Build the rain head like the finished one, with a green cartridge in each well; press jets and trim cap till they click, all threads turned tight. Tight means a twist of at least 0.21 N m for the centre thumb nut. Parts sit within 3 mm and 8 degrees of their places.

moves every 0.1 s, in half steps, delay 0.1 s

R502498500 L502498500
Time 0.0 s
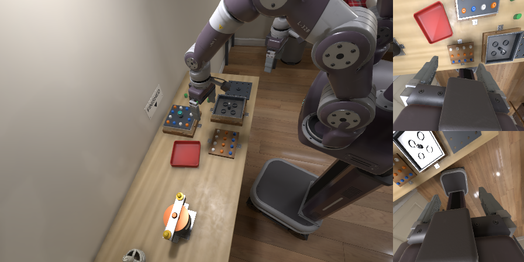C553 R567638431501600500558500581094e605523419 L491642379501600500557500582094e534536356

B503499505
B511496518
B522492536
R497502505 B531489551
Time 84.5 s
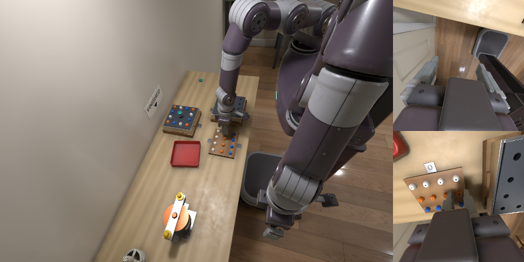C553 R514694387500600500529500596026e529569397 L532642281500600500527500596094e552526315

R502520502
R502510502
hold
hold
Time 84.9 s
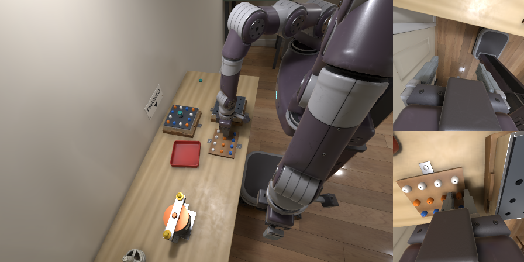C553 R514697387500600500529500596026e528572397 L532642281500600500527500596094e552526315

R500498502500500500474
hold
R502500500
R502500500
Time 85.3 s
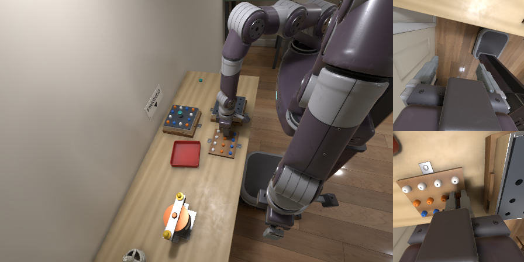C553 R514697387500600500529500596014e528572397 L532642281500600500527500596094e552526315

hold
hold
R502482502
R503464508
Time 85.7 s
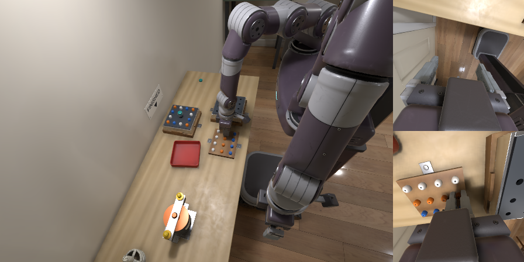C553 R514696387500600500529500596014e529570397 L532642281500600500527500596094e552526315

R515444526
R527432548
R537442573
R546462589
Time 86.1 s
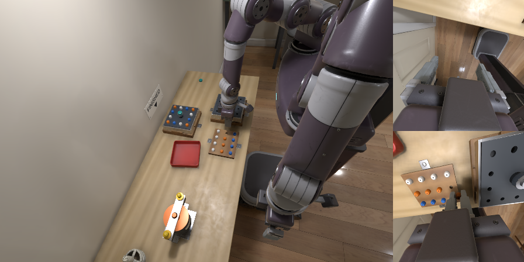C553 R519683397500600500529501596014e531557404 L532642281500600500527500596094e552526315

R549474597
R554478600
R554480600500502498500
R552482599
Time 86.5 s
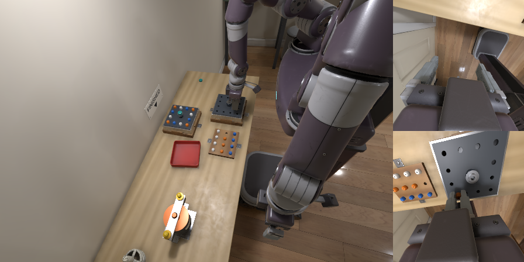C553 R529678417500600499529501596014e530551419 L532642281500600500527500596094e552526315

R543498584e498500571 Le500500498
R534516565
R521524539
R509522517
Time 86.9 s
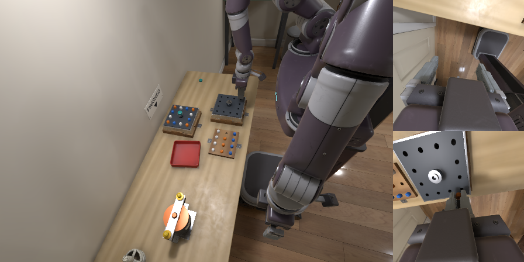C553 R536680431500600499530501595014e528553432 L532642282500600500527500596094e552526315

R503514504
hold
R502500502
hold
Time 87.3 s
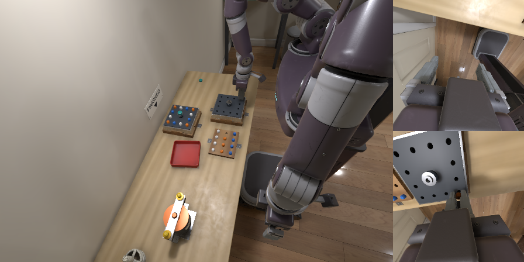C553 R536682431501600500530500595014e527555432 L532642281500600500527500596094e552526315

R502500502
hold
hold
R500502502
R499506504
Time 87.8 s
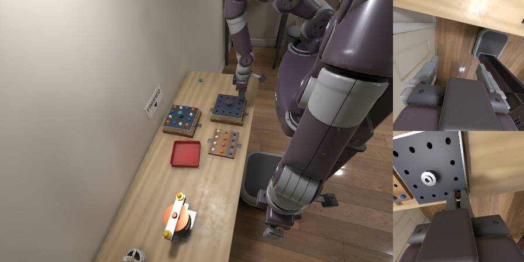C553 R536682431501600500530500595014e527556432 L532642281500600500527500596094e552526315

R499506504
R500504502
R502506502
R502510502
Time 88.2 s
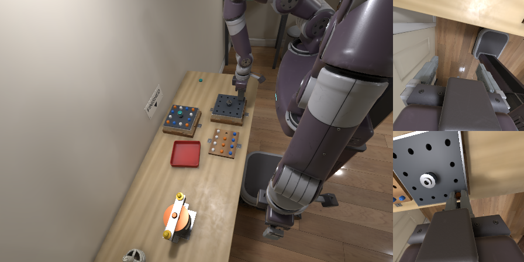C553 R536684432501600500530500595014e526557433 L532642281500600500527500596094e552526315

hold
R502502500
hold
hold
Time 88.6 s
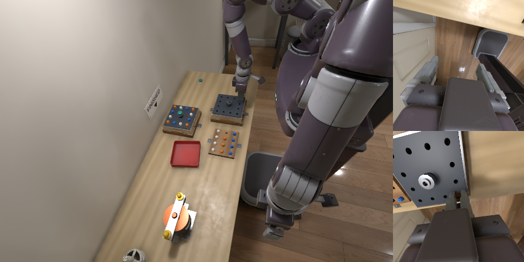C553 R536685432501600500530500595014e525559432 L532642281500600500527500596094e552526315

R502498502500500502513
hold
hold
hold
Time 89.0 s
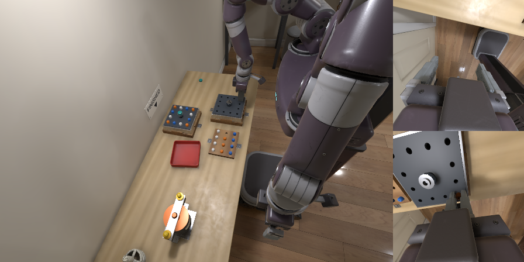C553 R536685432500600500530500595014e525559432 L532642281500600500527500596094e552526315

hold
hold
R500498502
R500484500
